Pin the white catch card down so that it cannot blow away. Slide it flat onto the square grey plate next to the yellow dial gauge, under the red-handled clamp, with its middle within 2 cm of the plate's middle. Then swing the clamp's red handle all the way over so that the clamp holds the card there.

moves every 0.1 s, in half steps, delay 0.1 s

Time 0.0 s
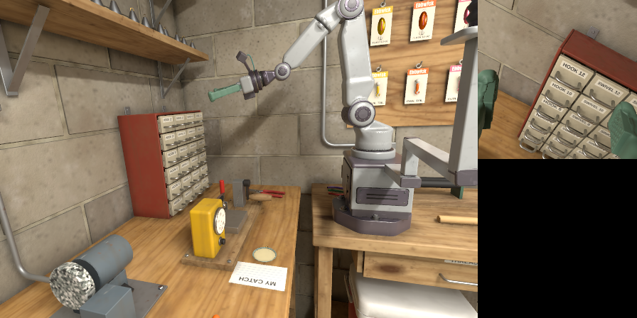C512 R480489446403524509506486599100

hold
R506512492500500496500
R511530477497502488500
R518550461495502480500
R526566447493504474497
R531578441493504470500
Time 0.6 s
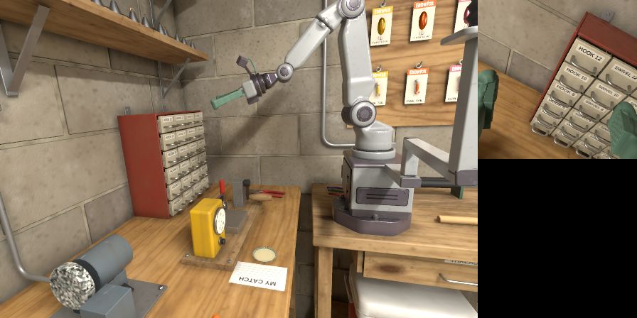C512 R484499438408538510506488599097

R531582437491504468500
R531582437491506468500
R533582436490506466500
R533584438490504466500
R531584437491506468497
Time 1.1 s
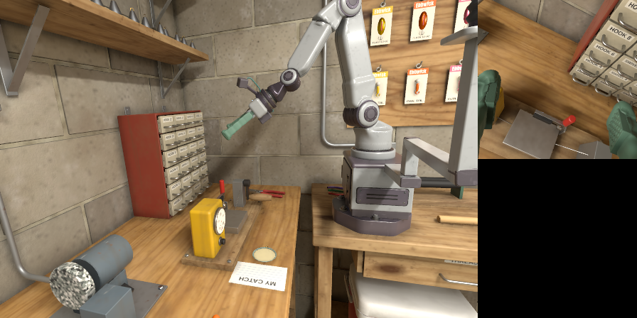C512 R493522421424564510508494599097

R533582436491506468500
R533582436491506468500
R533582436491506468500
R533578434493506468496
R533576432493506470500
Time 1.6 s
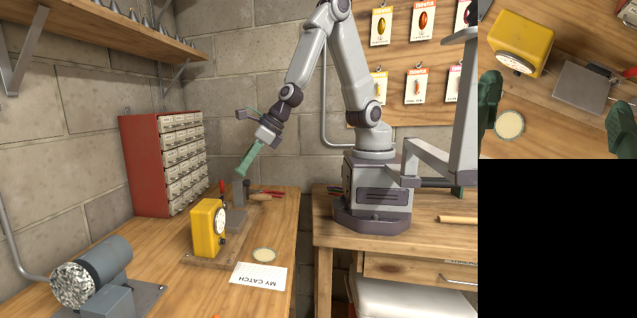C512 R502544403447584509513498599090

R533574430493508474500
R533572426493508476500
R533568424493508480495
R532562420493508482500
R532558418493508486500
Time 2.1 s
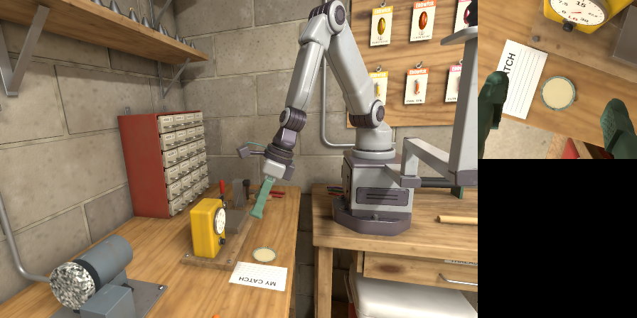C512 R511563383466594507520499598085

R527566429495508486500
R520576447495508486500
R512574465495508486500
R507560484495506488497
R502536496496504492497
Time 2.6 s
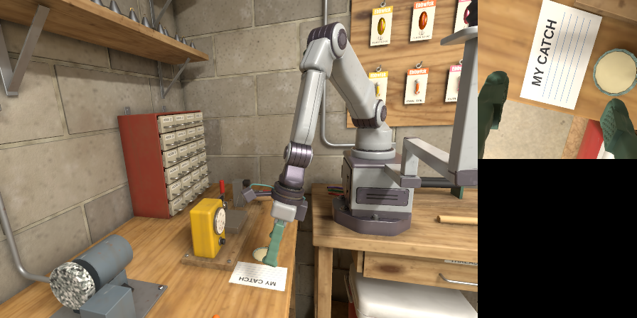C512 R516582370479598506527500596082

R500514500
hold
hold
hold
hold
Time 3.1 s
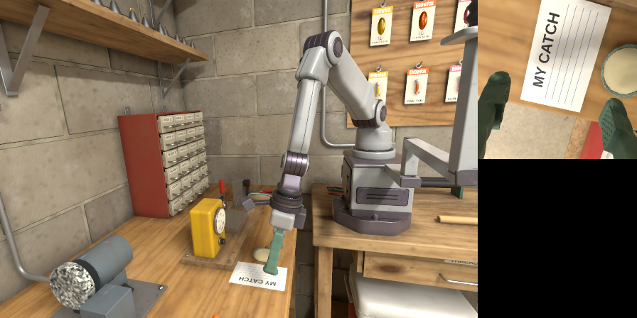C512 R516583370480598505528500596082

R500518502500500498500
R500536502500500496500
R500546502498502494500
R500550502498502494500
R500544500
